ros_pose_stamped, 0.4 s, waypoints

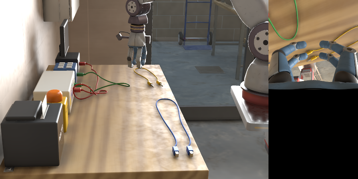R 752 -319 69, 0 1 -100, -15 -99 -1, 31, tips 18 -24 130, 18 23 131, -18 23 131, -18 -24 130. Base. Camera 635 1332 536, 7 -94 -32, -100 -8 1
pose: {position: {x: 0.7524, y: -0.3188, z: 0.0687}, orientation: {x: -0.997, y: 0.077, z: -0.001, w: 0.004}}
gripper: {position: 0.0311}
thumb: {thumb_x: 0.0182, thumb_y: -0.0237, thumb_z: 0.1304}
index: {index_x: 0.0184, index_y: 0.0234, index_z: 0.1306}
middle: {middle_x: -0.0184, middle_y: 0.0235, middle_z: 0.1308}
ring: {ring_x: -0.0184, ring_y: -0.0240, ring_z: 0.1305}
base: {forward: 0.0000, left: 0.0000, turn_left: 0.000}

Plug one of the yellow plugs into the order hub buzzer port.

pose: {position: {x: 0.7233, y: -0.3141, z: 0.0599}, orientation: {x: -0.921, y: 0.390, z: -0.003, w: 0.003}}
gripper: {position: 0.0313}
thumb: {thumb_x: 0.0182, thumb_y: -0.0228, thumb_z: 0.1297}
index: {index_x: 0.0184, index_y: 0.0236, index_z: 0.1306}
middle: {middle_x: -0.0184, middle_y: 0.0236, middle_z: 0.1307}
ring: {ring_x: -0.0184, ring_y: -0.0239, ring_z: 0.1310}
base: {forward: 0.0003, left: 0.0000, turn_left: 0.000}
